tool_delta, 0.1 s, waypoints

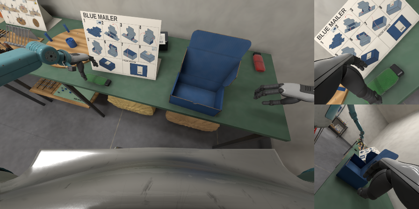R 432 413 234, -32 93 20, -82 -38 43, 33, tips 15 23 124, 21 71 125, 4 71 125. L -368 483 453, 0 100 0, -30 0 -95, 88, tips 15 5 124, 21 -99 125, 4 -98 125. Base. Head 0 63. Camera 1368, 0 89 45, 100 0 0

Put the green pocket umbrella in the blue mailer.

R501500500500500500501t500500500i500500500m500500500 L500500505500500500499t500500500i500500500m500500500 B500500500 E500500
